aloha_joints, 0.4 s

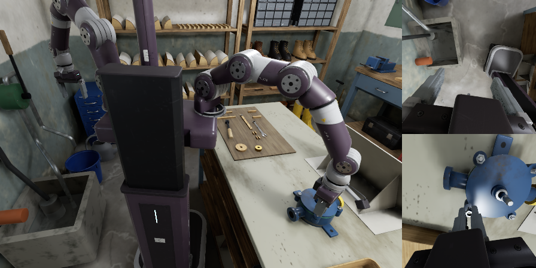R joints 124 55 24 64 -1 37 -167, -215 -589 95, -1 0 -100, 69 -73 -1, 12. L joints 60 11 31 100 0 39 -60, 237 498 263, 0 0 -100, 0 -100 0, 94. Torso joints 800. Base. Camera -704 -206 716, 82 6 -56, 8 -100 2
[1.049, 0.188, 0.536, 1.740, 0.000, 0.679, -1.048, 1.00, 2.168, 0.951, 0.424, 1.109, -0.011, 0.653, -2.916, 0.13, 0.800, 0.000, 0.000, 0.000]

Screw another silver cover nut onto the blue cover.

[1.048, 0.189, 0.536, 1.739, 0.000, 0.679, -1.048, 1.00, 2.169, 0.981, 0.425, 1.092, -0.012, 0.639, -2.916, 0.00, 0.800, 0.000, 0.000, 0.000]
